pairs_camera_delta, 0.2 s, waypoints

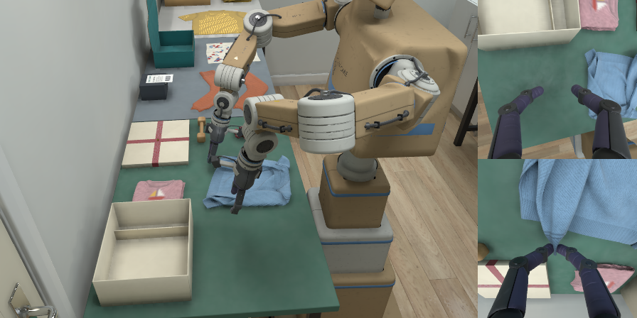R -97 -2 1411, -25 78 57, 3 60 -80, 1, tips 0 -13 148, 0 5 148. L -12 105 1075, -25 66 71, 2 -72 69, 45, tips 0 31 146, 0 -31 147. Base. Camera 1694, -1 -80 -60

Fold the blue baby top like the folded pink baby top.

R: position x=+19 y=-22 z=-54 rotation rx=-0.5 ry=-8.8 rz=-3.5 grip=-1 thumb thumb_x=+0 thumb_y=+11 thumb_z=-4 index index_x=+0 index_y=-15 index_z=-6 | L: position x=-1 y=+0 z=-1 rotation rx=-0.5 ry=-0.3 rz=+0.3 grip=+1 index index_x=+0 index_y=+0 index_z=+0 | base forward=+0 left=+0 turn_left=+0.0
